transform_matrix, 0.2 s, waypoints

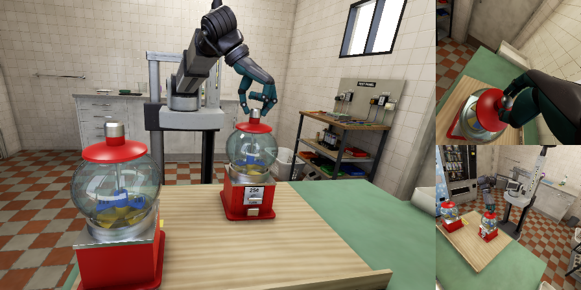R 679 186 313, -1 1 -100, 29 96 0, 30, tips 15 25 122, 24 70 123, 6 70 123, -9 31 79, -18 32 70. Base. Camera 1234 -17 401, -93 17 -32, 16 98 6
matrix: -0.958 0.286 -0.009 0.679 0.286 0.958 0.005 0.186 0.011 0.003 -1.000 0.313; gripper: 0.030; thumb: 0.015 0.025 0.122; index: 0.024 0.070 0.123; middle: 0.006 0.070 0.123; ring: -0.009 0.031 0.079; little: -0.018 0.032 0.070
base: 0.000 0.000 0.000

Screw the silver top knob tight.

matrix: -0.958 0.286 -0.009 0.679 0.286 0.958 0.006 0.186 0.011 0.003 -1.000 0.313; gripper: 0.012; thumb: 0.015 0.029 0.122; index: 0.024 0.065 0.123; middle: 0.006 0.068 0.123; ring: -0.009 0.031 0.078
